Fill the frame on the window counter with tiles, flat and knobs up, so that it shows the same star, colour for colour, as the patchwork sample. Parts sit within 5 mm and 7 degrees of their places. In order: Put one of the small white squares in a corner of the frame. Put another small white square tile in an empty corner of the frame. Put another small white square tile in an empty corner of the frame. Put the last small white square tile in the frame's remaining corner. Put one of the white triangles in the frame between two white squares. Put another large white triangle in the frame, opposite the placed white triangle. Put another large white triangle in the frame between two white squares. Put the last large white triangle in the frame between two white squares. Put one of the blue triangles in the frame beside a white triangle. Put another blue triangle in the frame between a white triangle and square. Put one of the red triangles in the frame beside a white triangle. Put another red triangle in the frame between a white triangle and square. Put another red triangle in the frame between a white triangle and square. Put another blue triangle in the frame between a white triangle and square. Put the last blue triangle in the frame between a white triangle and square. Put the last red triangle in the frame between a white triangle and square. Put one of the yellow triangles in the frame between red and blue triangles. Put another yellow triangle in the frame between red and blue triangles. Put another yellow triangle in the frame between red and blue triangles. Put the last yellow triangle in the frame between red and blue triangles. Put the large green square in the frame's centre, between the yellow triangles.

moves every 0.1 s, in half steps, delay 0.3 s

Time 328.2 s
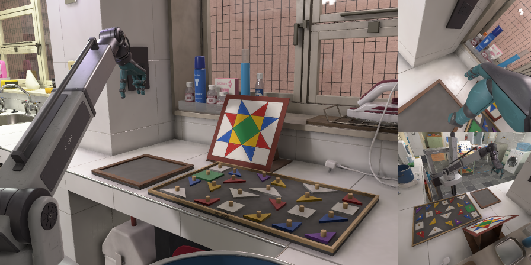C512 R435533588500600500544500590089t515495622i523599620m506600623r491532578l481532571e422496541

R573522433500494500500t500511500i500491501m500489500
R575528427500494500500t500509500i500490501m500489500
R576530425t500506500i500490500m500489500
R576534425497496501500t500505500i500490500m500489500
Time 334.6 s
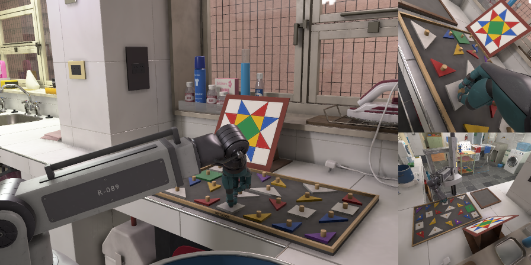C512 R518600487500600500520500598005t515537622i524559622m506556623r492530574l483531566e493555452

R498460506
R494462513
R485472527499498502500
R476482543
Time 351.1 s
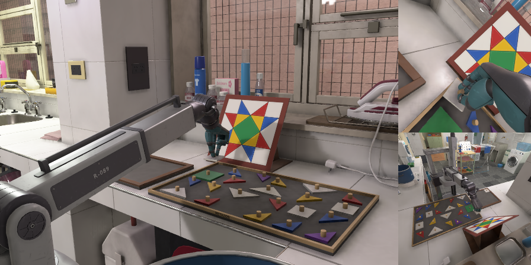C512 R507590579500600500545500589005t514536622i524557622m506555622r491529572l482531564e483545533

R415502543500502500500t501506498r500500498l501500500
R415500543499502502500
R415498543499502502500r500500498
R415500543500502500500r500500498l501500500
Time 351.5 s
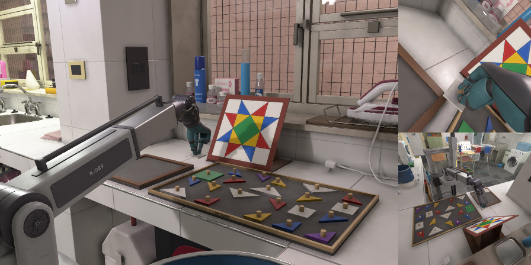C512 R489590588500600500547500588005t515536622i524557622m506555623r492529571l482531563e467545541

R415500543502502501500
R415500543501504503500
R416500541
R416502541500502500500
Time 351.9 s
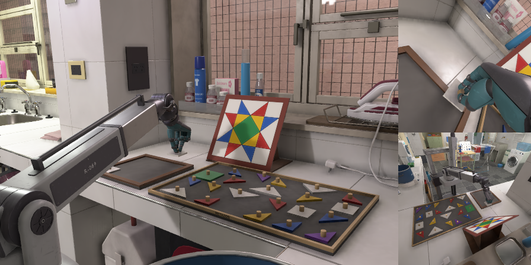C512 R469590597500600500549500587005t514536622i524557622m506555623r492529570l483531563e450545549

R423504539500502500500
R430508535
R445512527
R458514520502502501500
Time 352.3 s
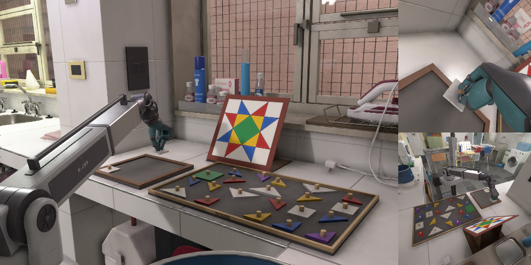C512 R451590606500600500551500586005t514536622i524557622m506555623r492529570l483531563e434545557

R471510514
R482508509
hold
R499502502
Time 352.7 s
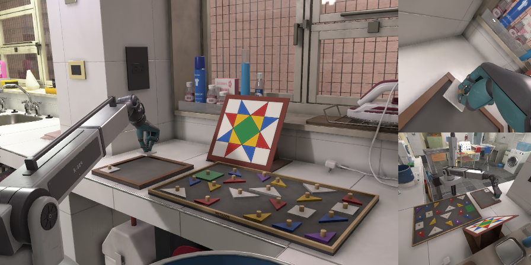C512 R440593611500600500552500586005t514536622i524557622m506555623r492529570l483531563e425547562

hold
hold
hold
hold
R504498499
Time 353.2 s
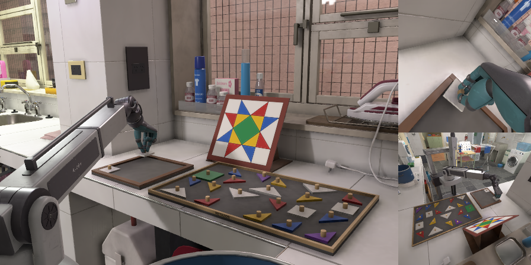C512 R439594612500600500552500586005t514536622i524557622m506555623r492529570l483531563e424548562

hold
R503500499498500499500t502506498r500500498
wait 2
R503508499500506500500
R503516497500512500500
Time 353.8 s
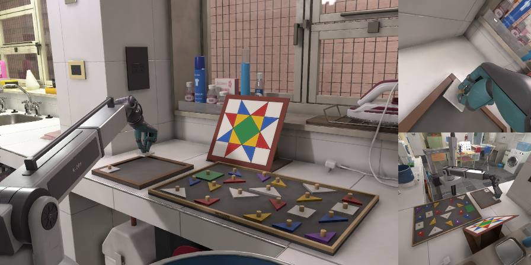C512 R439594612500600500552500586005t515536622i524557622m506555623r492529570l483531562e424548562

R501518498
R502514501
R502512501
R503514499
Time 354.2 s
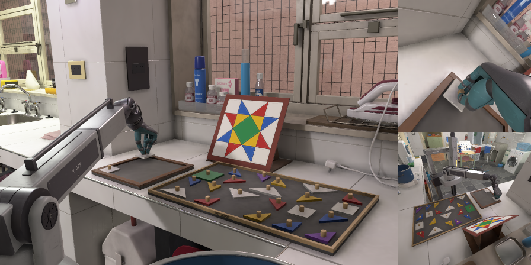C512 R439597611500600500556500583005t515536622i524557622m506555623r492529570l483531562e422550563

R502510501
R503506503
R503504505
Rt502504499
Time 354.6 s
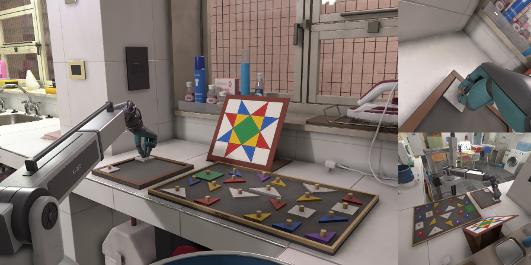C512 R439599612500600500556500583005t515536622i524557622m506555623r492529570l483531562e422552563

Rt501501500i500499500r500500499
Rt500499500i500501500m500501500r500500499
Rr499500500
Ri500501500m500502500r499500500
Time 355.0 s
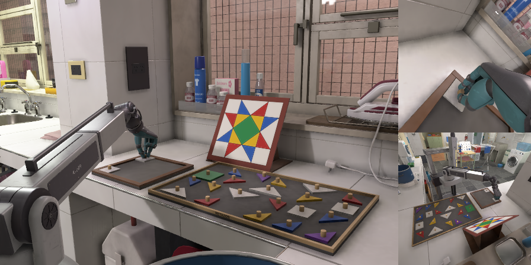C512 R439600612500600500556500583005t515535622i524557622m506555623r492529570l483531562e422553563

Rt500499500i500501500r500500499
Rt500497500i500503501m500503500r500500499
Rt500494500i500507501m500508500r500500502l500500502
Rt500496500m500508500r500501503
Rr499502504l500500502
Rt501500500r500501503l500501502
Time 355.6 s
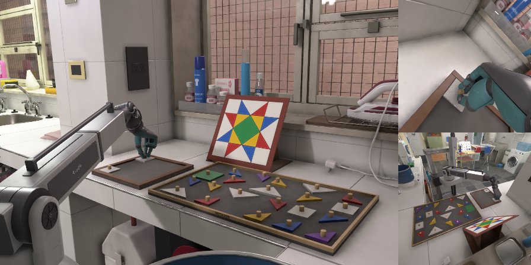C512 R439600612500600500556500583012t515532622i524560622m506558623r492529570l483531563e422553563

Ri499500500r500501503l500501502
Rr500500503l500501506
hold
Rl500501502
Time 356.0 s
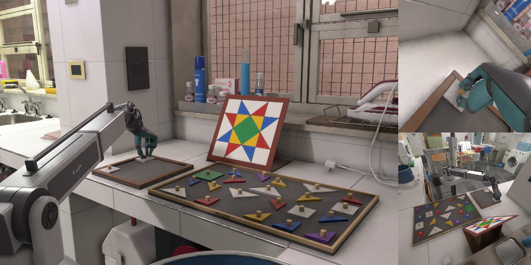C512 R439600612500600500556500583021t515530622i524565623m506565623r492531575l482532566e422553563

Rl500501501
hold
R502498501t500499500i500501500m500501500
R502486501l500500501
R503474499
R506468495
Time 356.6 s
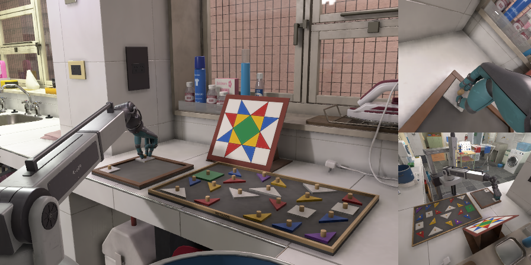C512 R439600612500600500556500583021t515529622i523566623m506565623r492531578l482532570e422553563

R511466491
R525474481500502500500
R539486468
R554494454499502502500
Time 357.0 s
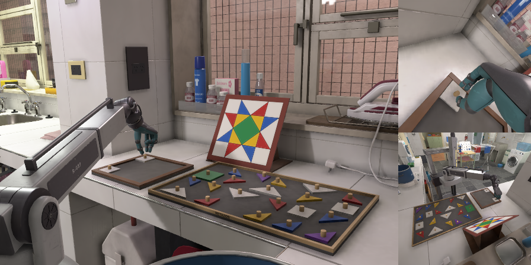C512 R440593611500600500556500583022t515529622i523566623m506566623r492531578l482532570e423547563

R568498444499504502500
R577500436500504500500
R583500430500506500500
R585500428500506500500
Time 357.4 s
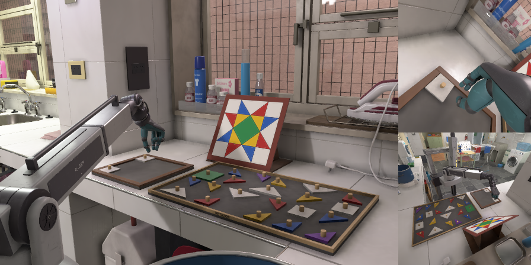C512 R451591602500600500558500582022t515529622i523566623m506566623r492531578l482532570e433546554

R585500430
R585500430498504499500
R585500430498506499500
R585500430500506500500
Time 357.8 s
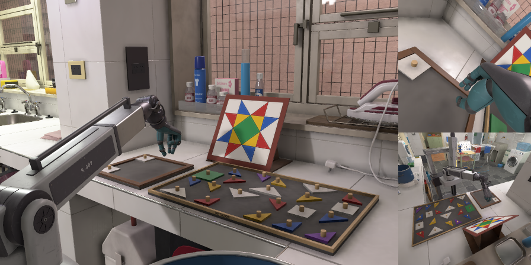C512 R470591586500600500560500580022t515529622i523566623m506566623r492531578l482532570e447546539

R585500430
R583500430499504497500
R583500430498506499500
R585500430498506499500
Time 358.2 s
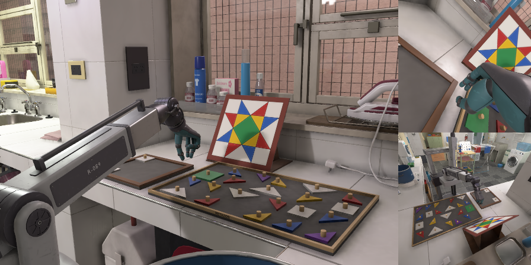C512 R488591570499600501563500577022t515529622i523566623m506566623r492531578l482532570e462546526

R585500430
R583500430500504500500
R583502430500506500500
R583502430498506499500
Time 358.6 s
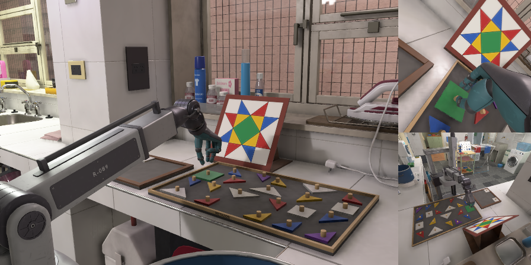C512 R507591554500600500566500575022t515529622i523566623m506566623r492531578l482532570e476546513

R582500431498506499500
R584500432
R585500430501504498500
R583500430501506498500
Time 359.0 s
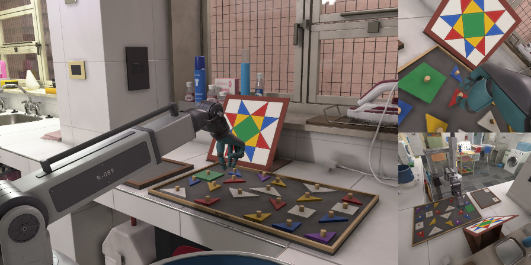C512 R525591538499600500569501572022t515529622i523566623m506566623r492531578l482532570e491546500

R583500430498506499500
R582500431498506499500
R582502431
R582502431498504499500
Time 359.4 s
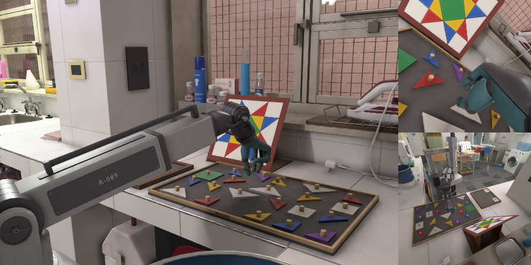C512 R544591522499600500571500570022t515529622i523566623m506566623r492531578l482532570e506546488

R583500430498506499500
R583500430501506498500
R582500431501506498500
R582500431
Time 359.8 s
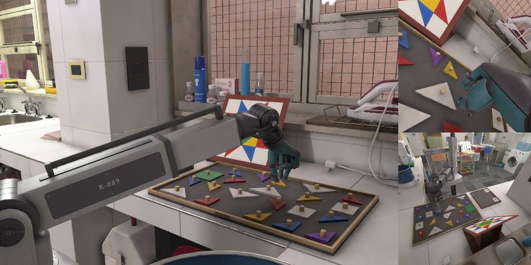C512 R562591506499600500574501567022t515529622i523566623m506566623r492531578l482532570e523546476

R582500431498504499500
R575504435498506499500
R566510443
R554516454501504498500
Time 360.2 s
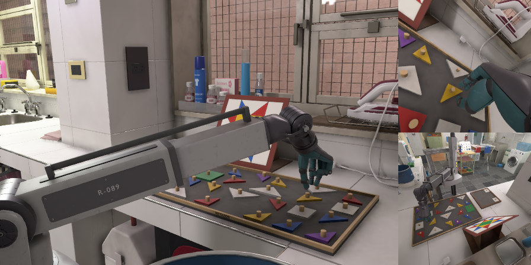C512 R581591491499600500576500565022t515529622i523566623m506566623r492531578l482532570e539546463

R544518466
R530514478498502499500
R517510486
R506506494
